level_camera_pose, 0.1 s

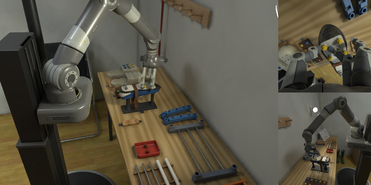R 83 744 1318, 0 100 -1, -22 -1 -98, 18, tips 0 -23 176, 30 95 176, 0 19 178, -30 94 176. Base. Camera 937, 1 54 84, 100 -2 0
R521686579500600499478499402018t500500500i500500500m500500500r500500500 B500500500

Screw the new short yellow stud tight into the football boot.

R521686579500600500524500403027t500496500i500522487m500505500r500522487
